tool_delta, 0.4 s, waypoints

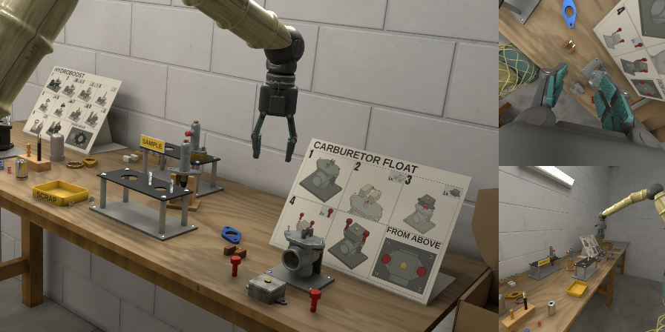R 83 316 1275, 0 100 1, 99 0 -10, 59. Base. Camera 595, 3 27 96, 100 -9 0

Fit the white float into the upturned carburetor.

R502500500500500500500 B549505626
